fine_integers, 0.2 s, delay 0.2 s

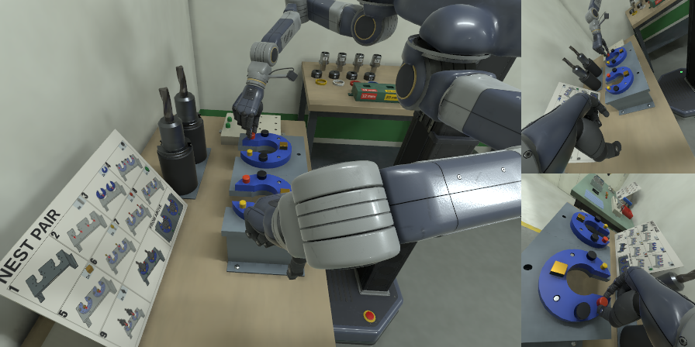R 428 -43 172, 2 2 -100, 34 94 2, 8, tips 18 29 125, 16 60 126, 7 45 62, -10 43 56, -22 42 51. L 344 477 291, 0 0 -100, -34 94 0, 34, tips 15 -13 124, 15 -80 125, 6 -44 74, -10 -40 66, -21 -39 59. Base. Camera 379 738 656, 1 -77 -64, -100 -5 3
42833,-4304,17201,5463,30771,335,806,1797,2924,12457,1552,5993,12554,673,4467,6231,-1020,4330,5582,-2190,4167,5106,34432,47736,29105,5383,-30940,26,3363,1482,-1308,12397,1490,-7989,12507,648,-4352,7444,-1009,-4001,6577,-2137,-3883,5938,0,0,0

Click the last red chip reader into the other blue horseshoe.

42779,-4308,17401,5463,30771,300,2090,1640,1887,12431,1457,7255,12519,673,4417,6681,-1020,4280,5882,-2190,4117,5306,34380,47754,29078,5383,-30943,31,3349,1489,-1317,12398,1491,-8000,12508,650,-4360,7373,-1017,-4015,6515,-2106,-3898,5858,-4,3,3
